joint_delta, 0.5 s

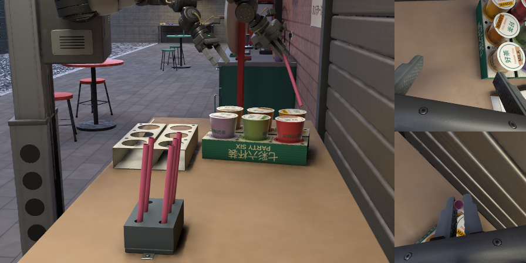R joints 100 -15 -107 47 -61 -16 -77, 745 72 325, 68 4 -74, 56 -67 48, 11. L joints 104 56 -111 126 -44 -21 -60, 543 243 286, 54 -36 -76, -55 -84 1, 104. Torso joints 782. Base. Camera 252 -1611 469, 10 97 -24, 99 -11 0

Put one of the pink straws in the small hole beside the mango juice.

R428493454450579487459499 L499502500500501501498500 B500500500
